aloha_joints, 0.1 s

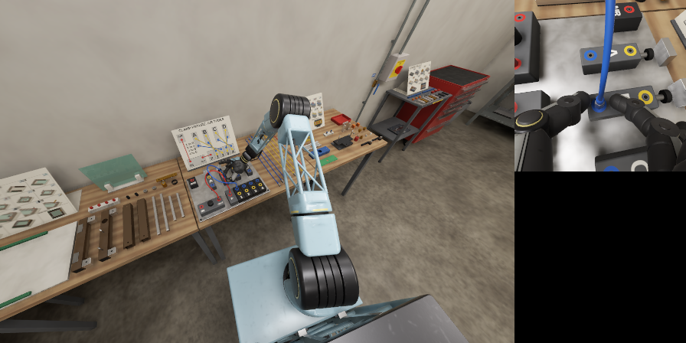R joints 13 64 14 89 51 44 -47, 784 161 937, 3 71 -70, 100 -3 1, 24, tips 0 -25 176, 30 115 164, 0 22 178, -30 115 164. Torso joints 686. Base. Head -17 49. Camera 15 180 1835, 63 -20 -75, -30 -96 0
[0.222, 1.111, 0.245, 1.561, 0.891, 0.769, -0.826, 0.16, 0.000, -0.025, 0.176, 0.030, 0.115, 0.164, 0.000, 0.022, 0.178, -0.030, 0.115, 0.164, 0.686, 0.000, 0.000, 0.000, -0.301, 0.850]

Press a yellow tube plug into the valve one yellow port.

[0.229, 1.101, 0.242, 1.564, 0.886, 0.779, -0.823, 0.15, 0.000, -0.024, 0.176, 0.030, 0.122, 0.159, 0.000, 0.022, 0.178, -0.030, 0.124, 0.157, 0.686, 0.000, 0.000, 0.000, -0.298, 0.850]
